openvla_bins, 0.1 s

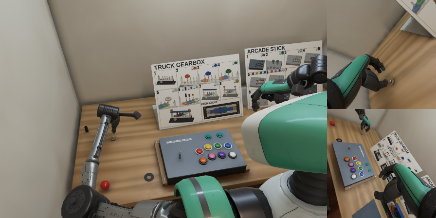R 353 5 844, 2 78 63, -74 -41 53, 45, tips 15 17 124, 24 76 126, 6 77 125, -10 40 66, -21 39 60. L -213 77 1052, -15 71 69, 6 70 -71, 28, tips 15 -25 125, 24 -68 126, 6 -68 125, -10 -41 66, -21 -39 59. Base. Camera 789, -2 -78 -63

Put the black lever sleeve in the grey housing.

128 128 128 128 128 128 120 128 128 128 128 128 128 128 128 128 128 128 128 128 128 128 110 126 134 128 124 126 74 128 128 128 128 128 128 128 128 128 128 128 128 128 128 128 128 128 128
